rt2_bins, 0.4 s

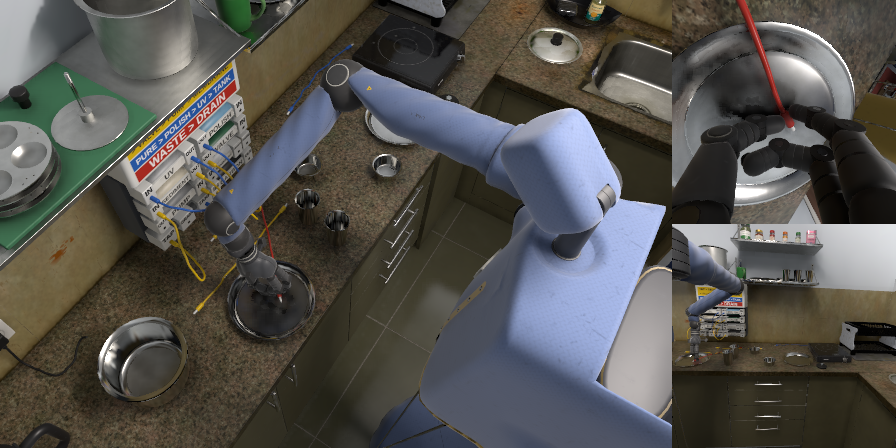R 654 28 20, -34 -7 -94, -88 -31 35, 0, tips 0 -10 169, 15 15 177, -15 -25 119. Base. Camera 107 567 1502, 30 -47 -83, -84 -54 0

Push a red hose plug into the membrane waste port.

0 128 128 128 128 128 128 255 128 131 123 128 123 126 128 128 128 128 128 128
